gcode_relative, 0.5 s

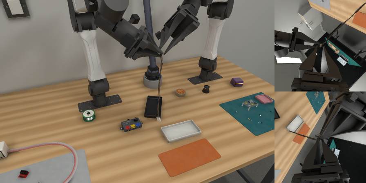R 300 -137 321, 42 71 -57, 22 54 82, 9. L 289 -116 325, 59 -70 -40, 43 69 -58, 18. Camera 768 -393 552, -76 30 -58, 37 93 0

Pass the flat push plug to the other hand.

T1 G91 G1 X0.0 Y0.0 Z0.0 A0.0 B0.0 C0.0 S0.0
T2 G91 G1 X0.1 Y-0.3 Z-0.3 A0.1 B0.1 C0.0 S0.0
